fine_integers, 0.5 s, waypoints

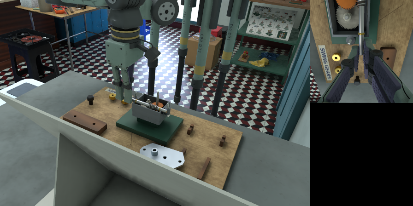R 611 245 100, 0 0 -100, 96 27 0, 7. Camera 967 666 437, -62 -56 -55, -69 72 5
61100,24453,10044,18929,25023,-23,695

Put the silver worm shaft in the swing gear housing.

61090,24450,9089,18972,25023,22,39
